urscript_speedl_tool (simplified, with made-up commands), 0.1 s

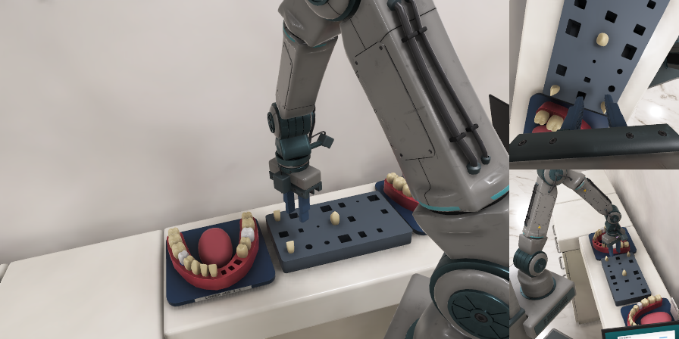R 35 516 657, 0 100 1, 61 0 -79, 33. Base. Camera 627, -6 52 85, 99 11 0

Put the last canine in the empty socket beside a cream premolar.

speedl(in_tool([0.212, 0.022, 0.008, 0.03, -0.01, 0.96]), a=5)
rq_move(178)
set_base([0.000, 0.000, 0.00])
